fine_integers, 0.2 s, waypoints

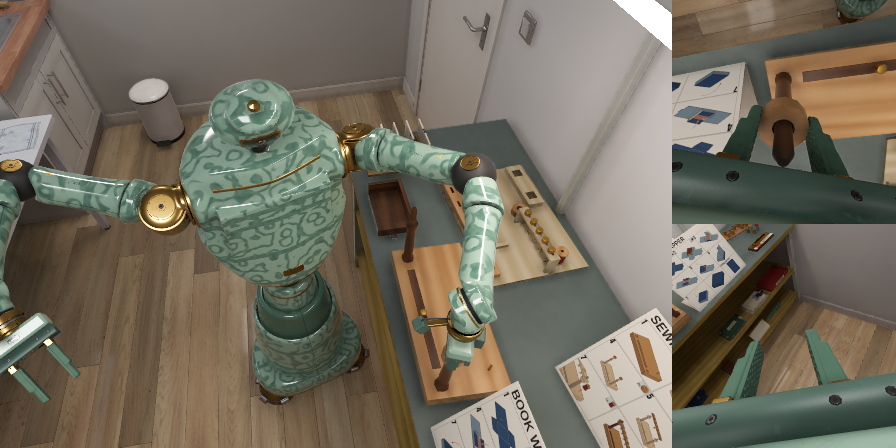R 363 -495 392, 77 36 -53, 42 -91 0, 46. L 561 227 238, 1 -1 -100, -79 61 -2, 46. Base. Camera 821 -115 1173, -58 21 -79, 40 92 -4
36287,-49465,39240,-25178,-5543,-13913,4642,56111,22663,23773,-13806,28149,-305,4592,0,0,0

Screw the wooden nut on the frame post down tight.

36353,-49470,39260,-25183,-5539,-13912,4642,56352,22608,23533,-7286,30341,-569,3625,-3,-2,-1
